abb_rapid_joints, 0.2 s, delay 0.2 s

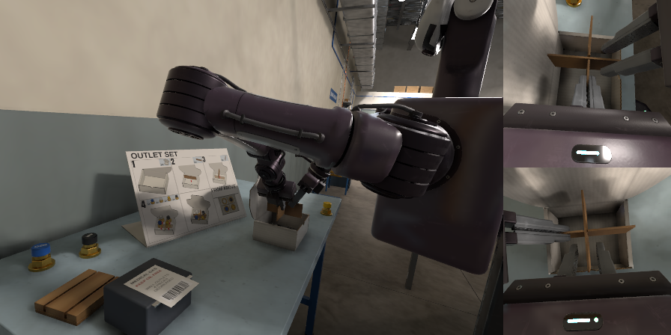R joints 111 42 -106 132 -67 -18 -22, 443 -84 130, 47 17 -87, 34 -94 0, 28. L joints 104 40 -111 118 -32 -2 -83, 460 -35 121, 23 -63 -74, -94 -35 0, 2. Torso joints 740. Base. Camera -32 621 391, 69 -70 -18, -70 -71 8
T_ROB_R: MoveAbsJ [110.8,42.1,-106.2,131.9,-67.2,-17.9,-22.2], vmax, fine, tool0;
T_ROB_R: g_MoveTo 28.0;
T_ROB_L: MoveAbsJ [103.7,40.5,-111.3,118.5,-32.5,-2.1,-82.8], vmax, fine, tool0;
T_ROB_L: g_MoveTo 2.2;
Set_torso [739.8];
Set_base [0.0,0.0,0.0];

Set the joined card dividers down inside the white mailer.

T_ROB_R: MoveAbsJ [109.6,42.2,-107.0,131.7,-66.3,-19.6,-23.0], vmax, fine, tool0;
T_ROB_R: g_MoveTo 0.0;
T_ROB_L: MoveAbsJ [103.7,40.5,-111.4,118.5,-32.5,-2.1,-82.8], vmax, fine, tool0;
T_ROB_L: g_MoveTo 0.3;
